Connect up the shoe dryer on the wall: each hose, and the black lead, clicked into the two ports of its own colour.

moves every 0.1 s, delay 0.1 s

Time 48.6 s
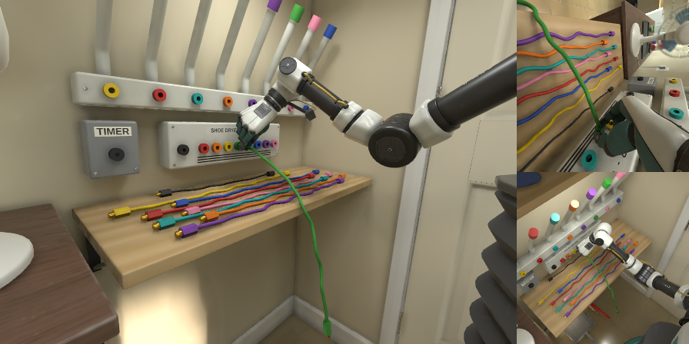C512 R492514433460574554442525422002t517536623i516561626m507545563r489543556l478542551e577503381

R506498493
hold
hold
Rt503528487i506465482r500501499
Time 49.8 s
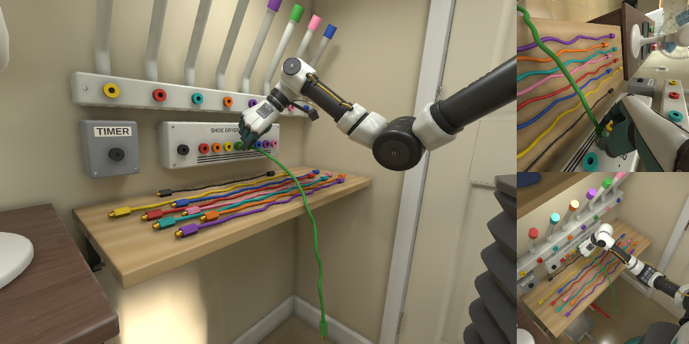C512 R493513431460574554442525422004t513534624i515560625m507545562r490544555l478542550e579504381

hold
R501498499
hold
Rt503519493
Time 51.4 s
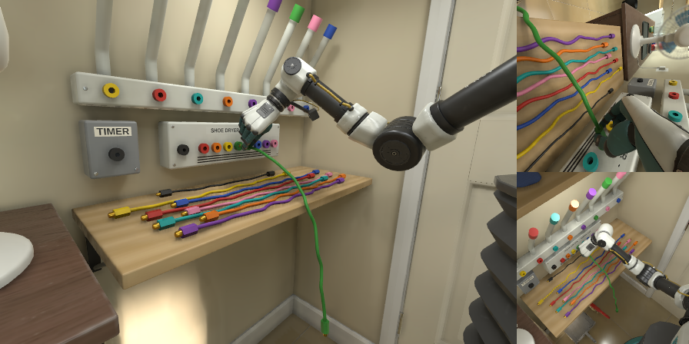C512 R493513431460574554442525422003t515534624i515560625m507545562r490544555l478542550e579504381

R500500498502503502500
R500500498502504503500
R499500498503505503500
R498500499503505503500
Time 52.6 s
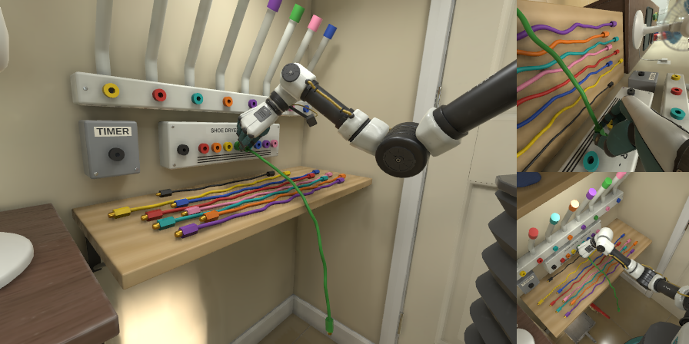C512 R491515432461569561435526429003t518535624i516560625m507545563r490544556l478542550e579507379

Rt503537480i508463479
Ri508462478
hold
hold
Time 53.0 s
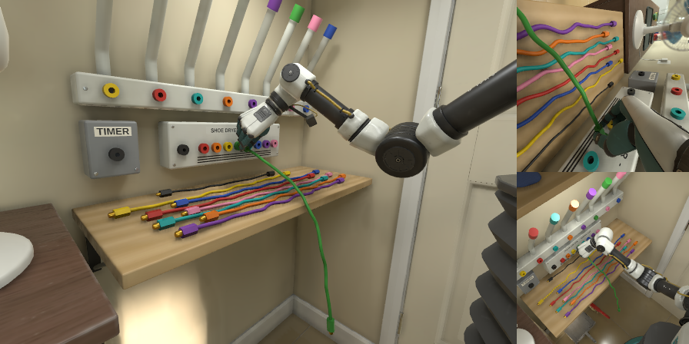C512 R491515432461569561435526429002t518536623i516561625m507545563r490544556l478542550e579507379

hold
hold
hold
R501498498
R503498496
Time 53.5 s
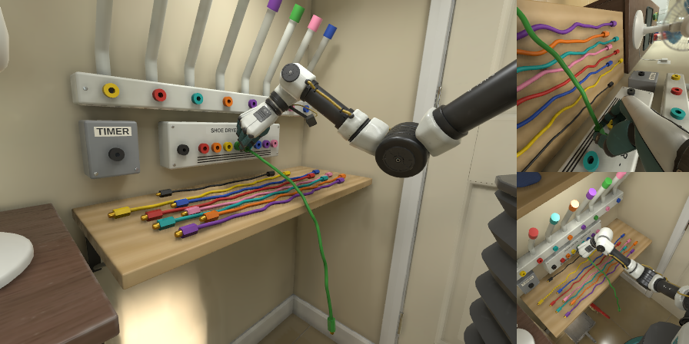C512 R491514432461569561435526429002t518536624i516560625m507545563r490544556l478542550e579507379

R505498495t501536480
R506498494t500534482i507464480
R505498495t500527488i506471486m500501499r500500499
Rt499519493i504478491m500501498r500500498l500500499
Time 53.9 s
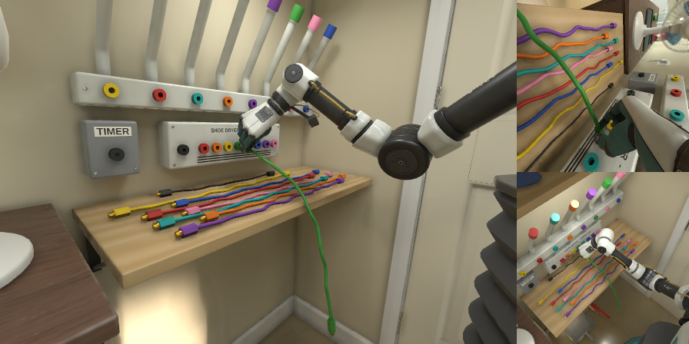C512 R493515431461569561435526429002t516535624i516560625m507545563r490544556l478542550e581509379

Rt499517494i503481493m500500499r500500499
Rl501500500
Rm500500501
hold
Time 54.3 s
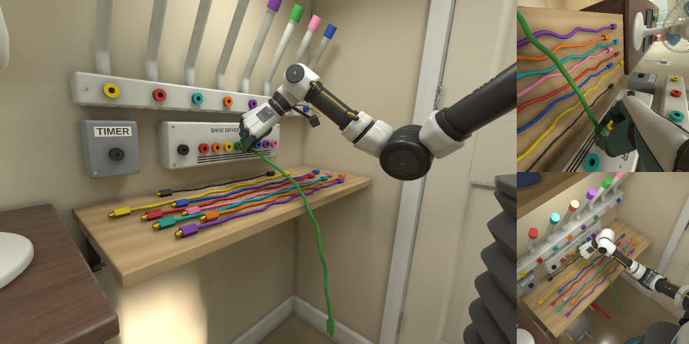C512 R493515431461569561435526429004t515534624i515560625m507545562r490544555l478542550e582509379

hold
hold
hold
hold
hold
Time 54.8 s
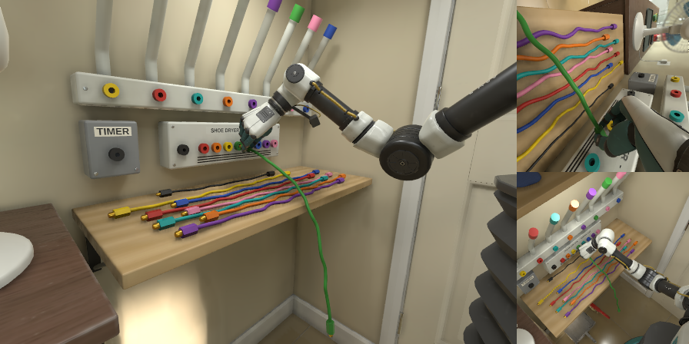C512 R493515431461569561435526429004t515534624i515560625m507545562r490544555l478542550e582509379

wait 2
R499498502t502519493i503482493r500500501l500499501
R497499504500501500500
R495499506
R495498505
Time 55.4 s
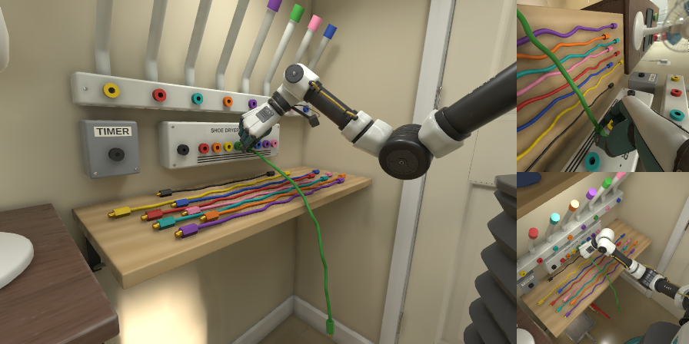C512 R492515432462569561435526429004t516534624i515560625m507545562r490543556l478541551e580508379

R496497503
Rt501523491i504478491
Rt501526489i505474489
Rt502530486i506470486
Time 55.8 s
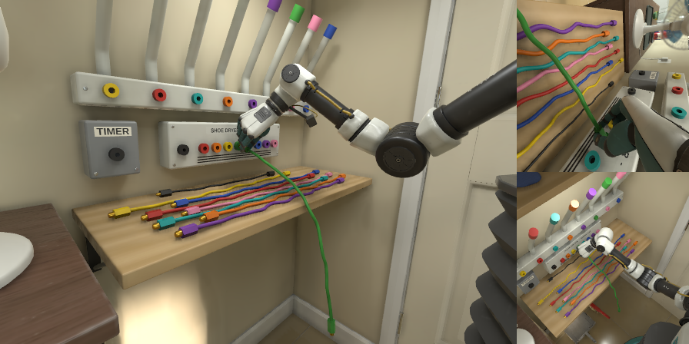C512 R492515433462570561435526429003t517534624i516560625m507545562r490543556l478541551e579507379

Rt502533484i507467483
Rt503536481i508464480
Rt503537480i508462478
hold
hold
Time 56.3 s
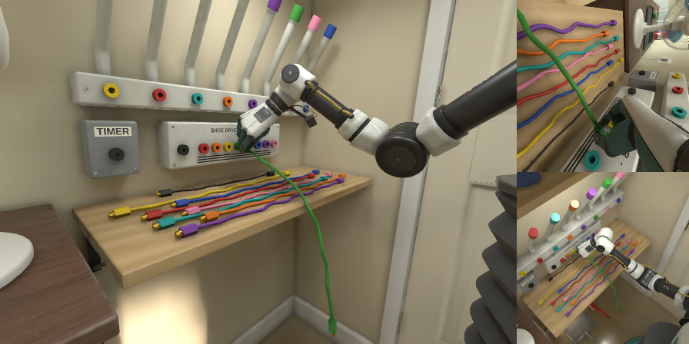C512 R491515433462570561435526429002t517536623i516560625m507546562r490543556l478541551e579507379

hold
R500497500
R500498500
hold
R500498498
hold
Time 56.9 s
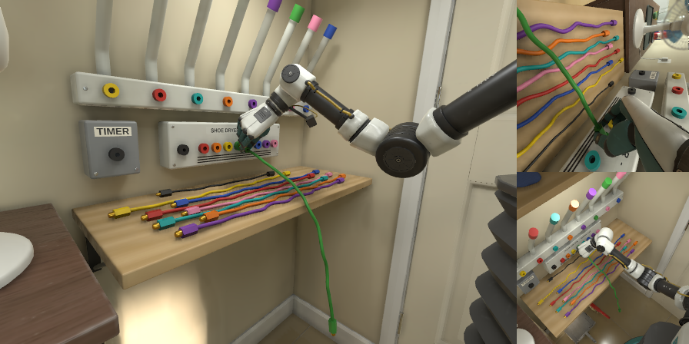C512 R492515433462569561435526429002t517536623i516560625m507546562r490543556l478541551e579507379

R501498498
R502497498
R501497498
R499497499t501531485i506467483r500500499l500501500
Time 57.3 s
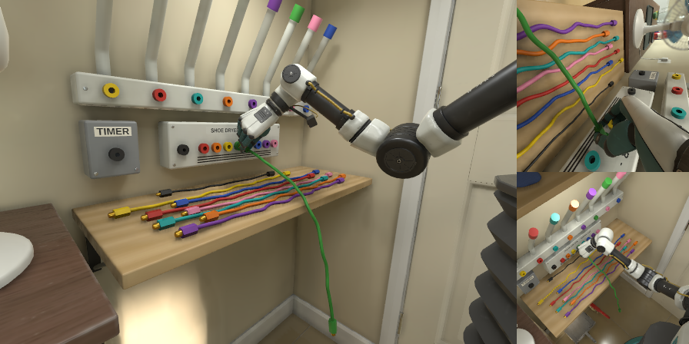C512 R492515433462569561435526429002t517536623i516560625m507546562r490543556l478541551e580508379

Rt500523490i505474489m500500499r500500498l500501499
Rt499519493i504479492
R499498500t500523490i505475489
R500498500t500527488i505471486m500500501r500500501l501500501
